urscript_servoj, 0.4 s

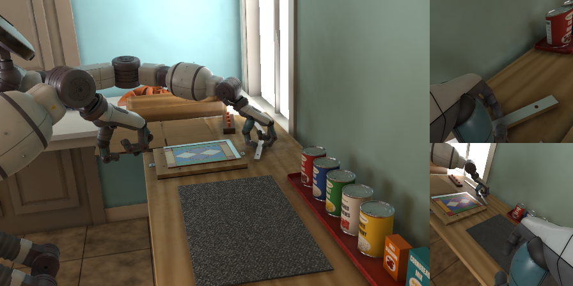R joints 147 105 -84 130 104 -75 14, 479 -441 221, -4 17 -98, 96 28 1, 18, tips 24 31 134, 25 86 135, 9 54 92. L joints 126 23 -99 64 90 -44 23, 989 7 7, -6 -16 -99, -92 39 -1, 4, tips 25 -39 134, 28 -73 136, 9 -54 88. Torso joints 294. Camera 448 -1509 641, 22 91 -35, 97 -26 -6
servoj([2.5624, 1.8378, -1.4692, 2.2666, 1.8230, -1.3101, 0.2522]) # right
rq_move(215) # right
set_thumb([0.024, 0.031, 0.134]) # right
set_index([0.025, 0.086, 0.135]) # right
set_middle([0.009, 0.054, 0.092]) # right
servoj([2.1988, 0.4040, -1.7269, 1.1221, 1.5693, -0.7678, 0.4002]) # left
rq_move(246) # left
set_thumb([0.025, -0.039, 0.134]) # left
set_index([0.028, -0.073, 0.136]) # left
set_middle([0.009, -0.054, 0.088]) # left
set_torso([0.294])

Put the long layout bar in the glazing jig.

servoj([2.5628, 1.8391, -1.4690, 2.2671, 1.8235, -1.3102, 0.2515]) # right
rq_move(214) # right
set_middle([0.009, 0.054, 0.093]) # right
servoj([2.2186, 0.4287, -1.6796, 1.1736, 1.6223, -0.8134, 0.2994]) # left
rq_move(255) # left
set_thumb([0.025, -0.049, 0.130]) # left
set_index([0.029, -0.065, 0.132]) # left
set_middle([0.009, -0.054, 0.082]) # left
